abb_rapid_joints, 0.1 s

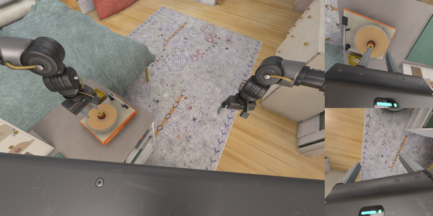R joints 78 44 -102 100 -70 -12 145, 482 -299 135, 1 -1 -100, 0 100 -1, 110. L joints 99 53 -118 129 -71 -9 -134, 389 363 210, 1 0 -100, -89 46 -1, 42. Torso joints 852. Base. Camera 116 36 753, 51 2 -86, 8 -100 2
T_ROB_R: MoveAbsJ [77.9,44.1,-102.0,100.1,-70.5,-11.8,144.7], vmax, fine, tool0;
T_ROB_R: g_MoveTo 110.0;
T_ROB_L: MoveAbsJ [98.8,53.1,-117.6,129.1,-71.4,-9.2,-133.7], vmax, fine, tool0;
T_ROB_L: g_MoveTo 41.5;
Set_torso [851.5];
Set_base [0.0,0.0,0.0];

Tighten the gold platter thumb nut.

T_ROB_R: MoveAbsJ [77.8,44.1,-102.0,99.9,-70.3,-11.9,144.5], vmax, fine, tool0;
T_ROB_L: MoveAbsJ [100.8,53.2,-117.0,134.7,-73.6,-8.1,-125.4], vmax, fine, tool0;
Set_torso [853.9];
Set_base [0.0,0.1,0.0];
